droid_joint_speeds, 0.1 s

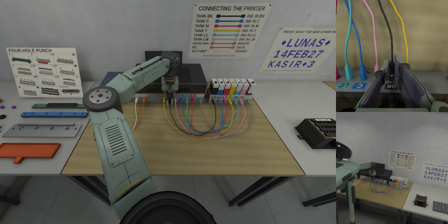R joints -37 96 91 76 -97 -90 -40, 836 -10 57, 0 0 -100, -2 100 0, 11. Torso joints 618. Base. Head 0 45. Camera 237 0 570, 71 0 -71, 0 -100 0

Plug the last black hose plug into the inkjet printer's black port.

[0.08, -0.02, 0.01, -0.15, 0.02, -0.01, 0.07, 1.00, 0.000, 0.000, 0.000, 0.00, 0.00, 0.00]
